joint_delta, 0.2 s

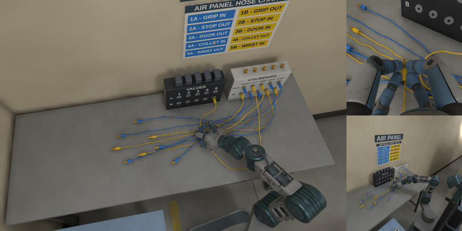R joints 44 -61 -12 127 -6 19 133, 596 38 72, 67 29 -68, -17 -83 -52, 15, tips 0 -16 157, 16 0 157, 0 18 158, -18 0 158. Torso joints 381. Base. Camera 176 332 1226, 43 -16 -89, -33 -94 1

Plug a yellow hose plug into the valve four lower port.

R451541542456612498556485t500501500i500500500m500481490r518500491 B500500500
